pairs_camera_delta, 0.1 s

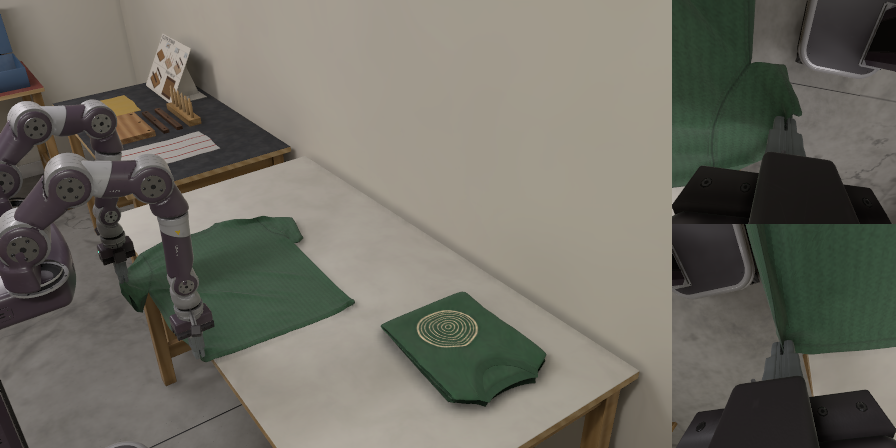R -349 324 1697, 6 86 50, 85 -31 43, 2. L -638 161 2002, 5 87 49, -85 30 -44, 2. Base. Camera 1137, -6 -86 -50

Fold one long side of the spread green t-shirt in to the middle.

R: position x=+0 y=+0 z=+0 grip=-2 | L: position x=-7 y=+1 z=-2 grip=-2 | base forward=+0 left=+0 turn_left=+0.0
